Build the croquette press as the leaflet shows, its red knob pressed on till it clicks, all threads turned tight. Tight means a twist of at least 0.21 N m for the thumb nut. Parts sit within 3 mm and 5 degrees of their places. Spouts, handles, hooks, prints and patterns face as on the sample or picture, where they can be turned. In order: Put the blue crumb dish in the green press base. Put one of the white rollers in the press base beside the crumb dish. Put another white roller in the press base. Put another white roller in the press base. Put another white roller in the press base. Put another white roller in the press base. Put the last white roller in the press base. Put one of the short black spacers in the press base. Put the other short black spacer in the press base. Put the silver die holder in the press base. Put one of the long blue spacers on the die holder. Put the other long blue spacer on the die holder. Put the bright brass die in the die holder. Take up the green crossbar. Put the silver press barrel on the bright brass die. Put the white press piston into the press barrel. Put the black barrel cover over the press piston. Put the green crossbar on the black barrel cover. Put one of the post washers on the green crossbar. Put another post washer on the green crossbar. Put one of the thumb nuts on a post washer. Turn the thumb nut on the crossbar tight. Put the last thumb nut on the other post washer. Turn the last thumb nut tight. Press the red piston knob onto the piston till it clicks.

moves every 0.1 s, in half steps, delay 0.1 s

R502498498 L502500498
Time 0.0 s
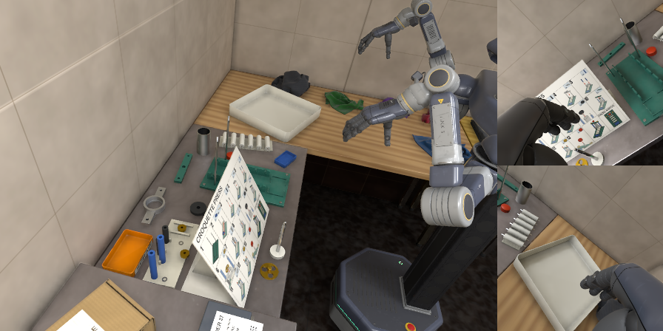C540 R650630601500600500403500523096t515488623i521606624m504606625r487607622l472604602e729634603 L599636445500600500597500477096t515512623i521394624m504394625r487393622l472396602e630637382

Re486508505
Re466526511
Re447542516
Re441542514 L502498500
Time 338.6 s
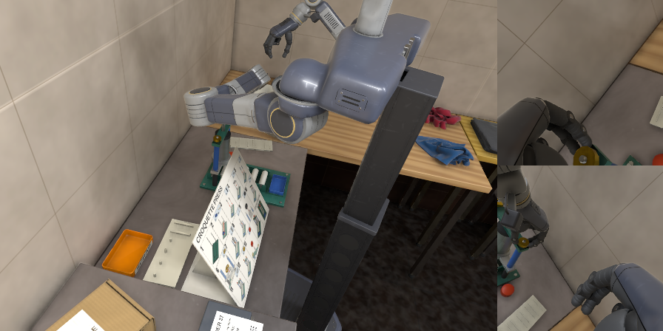C540 R544632577500600500403500477042t515518625i524576625m507575625r490541566l478539559e623623555 L500681532500600500583500444024t515472624i523434625m506433624r490460565l479461559e482624448

Lt503471488i498514495m499513494r500500497
Lt503473489r500500497l500500497
Lt503471488i498516495m500515494r500500497
L498496496500506500500m500515495r500500497l500500498e494492498
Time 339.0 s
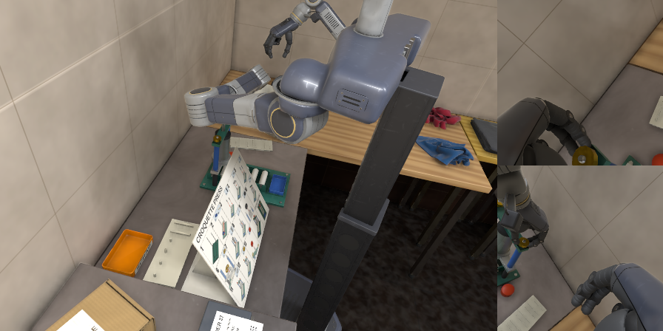C540 R544632578500600500403500477042t515518625i524576625m507575625r490541566l478539559e623623555 L500681532500600500583500444020t516470623i523435624m506435624r490460561l479461555e482624448

L498496496500538500500r500500497l501499498e474490472
L498498496500572500500t502470488l501499498
L498498496501590498500i498515495r500499497l500499498e453488437
L501498496501592498500
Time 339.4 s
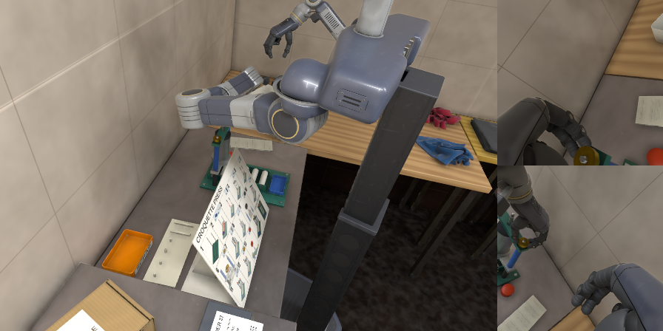C540 R544632577500600500403500477042t515518625i524576625m507575625r490541566l478539559e623623555 L500681531500600499550499413020t521471624i523435625m506437624r491460558l479460553e475622439

L503498497500584500500t495470487m500512495l500499498e471478460
L503498497500578500500r499499499l500499499e478468476
L503498497503560500500t491471487i499517494
L503498497503530500500
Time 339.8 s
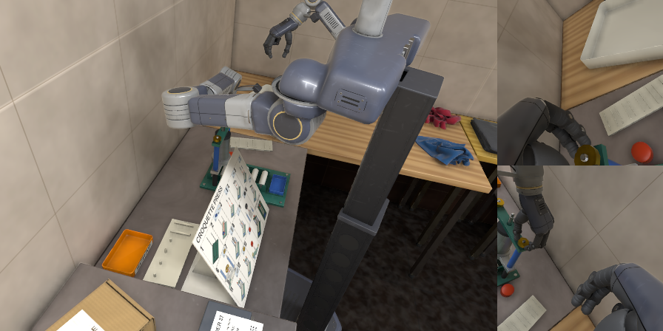C540 R543632578500600500403500477042t515518625i524576625m507575625r490541566l478539559e623623555 L499681531499600500495500400018t518469623i524433625m506439624r490458556l478458551e470617433

Lm499509496r500498499
hold
L510496498
L510496498501514498500t497472488i498519494e499488504
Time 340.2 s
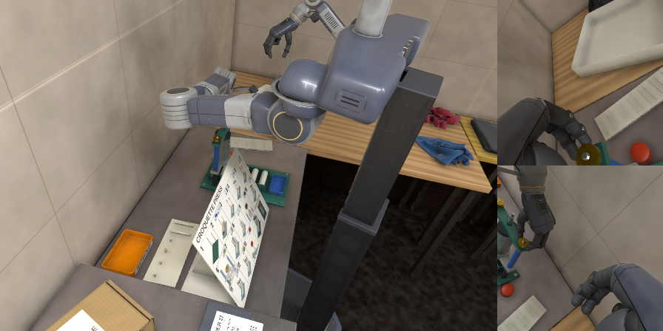C540 R544632577500600500403500477042t515518625i524576625m507575625r490541566l478539559e623623554 L499681531499600500494500400018t516469623i524433625m505439624r490457556l478458551e470617432

L507498498501540498500e499490504
L507496498500556500500
L508496499500540500500
hold
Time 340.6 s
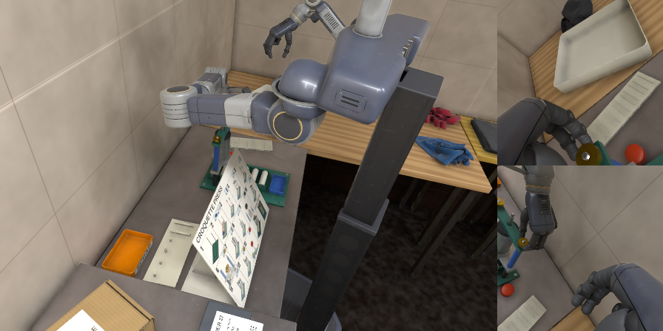C540 R543632578500600500403500477042t515518625i524576625m507575625r490541566l478539559e623623554 L498681532500600500466500406018t517470623i524432626m505440623r490457556l478458551e470617433

L510496495501506498500
Lt495472488i497520493m501507496
hold
L511496496498506499500
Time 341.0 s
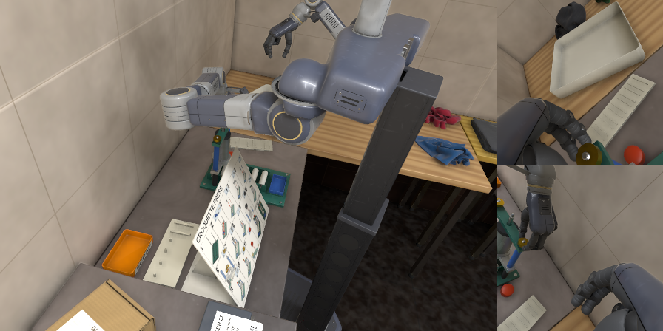C540 R543632578500600500403500477042t515518625i524576625m507575625r490541566l478539559e623623554 L498681532500600501465501406019t517470623i524432625m506440623r490457556l478458551e470617432

L510496498498524499500
L510496498500540500500
L511496496500532500500t494472488m500507497
hold
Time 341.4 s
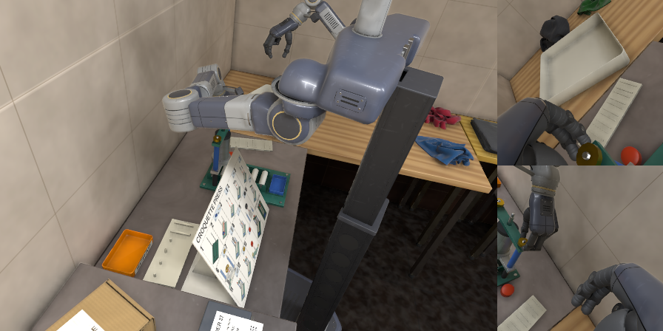C540 R543632578500600500403500477042t515518625i524576625m507575625r490541566l478539559e624623554 L498681532500600500449500414019t518470623i523432626m506440623r490457556l478458551e472620434

hold
Lt493471488
Lt497480492i499515495m500504498
Lt508498500i500504499m500500499
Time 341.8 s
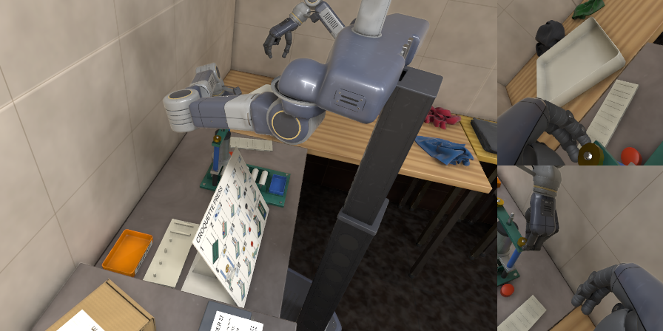C540 R543633578501600500403500477042t515518625i524576625m507575625r490541566l478539559e624623554 L498681533500600501448501415002t504456618i523435625m506443622r490457556l478458551e472620435

Lt512515505i500496500m500496501
Lt511515505i500495500m500495501
Lt509514504i500494501m500495501
Lt509513504i500495501m500495501
